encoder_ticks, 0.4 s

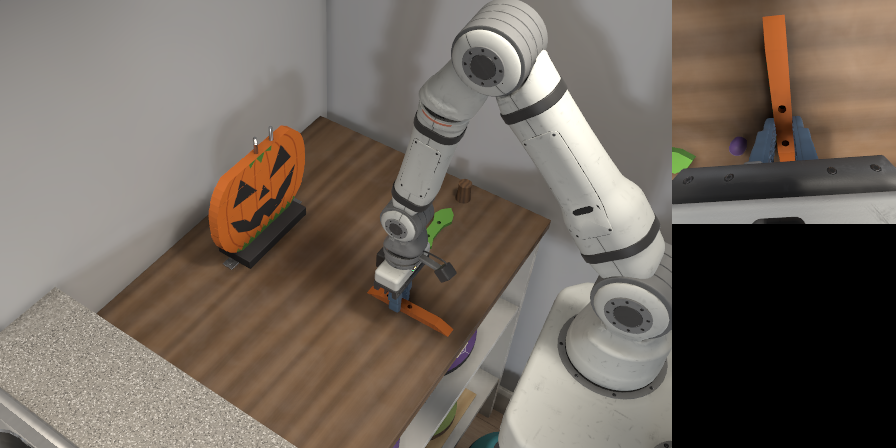R joints 3 36 134 0 10 3, 427 -22 17, 0 0 -100, 11 99 0, 19. Torso joints 506. Base. Camera 106 820 1168, 32 -60 -73, -88 -48 0
2087,2457,3571,2048,2167,2084,19,506,0,0,2048

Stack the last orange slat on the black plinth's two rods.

2098,2373,3502,2064,2319,2171,9,506,0,0,2048
